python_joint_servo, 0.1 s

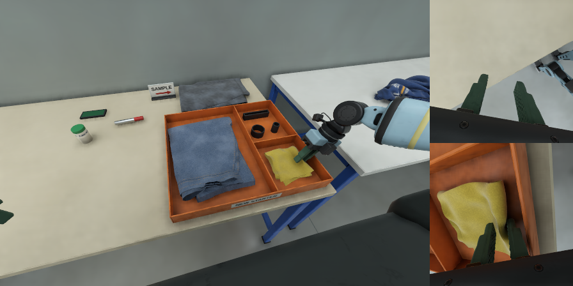R joints 106 75 -102 96 109 -64 14, 453 -407 29, 1 37 -93, -2 -93 -37, 19. L joints 96 77 -60 125 94 -98 2, 395 361 192, 6 -6 -100, -71 -71 0, 40. Torso joints 431. Base. Head -14 48. Camera 177 -19 520, 65 -16 -74, -24 -97 0
right.servo_j([1.857, 1.303, -1.782, 1.668, 1.894, -1.112, 0.253])
right.gripper.move(0.019)
left.servo_j([1.684, 1.348, -1.050, 2.174, 1.636, -1.705, 0.032])
left.gripper.move(0.040)
torso.move(0.431)
base.move(0.000, 0.000, 0.000)
head.move(-0.245, 0.839)

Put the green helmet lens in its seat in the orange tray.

right.servo_j([1.870, 1.315, -1.770, 1.675, 1.896, -1.137, 0.255])
head.move(-0.246, 0.839)
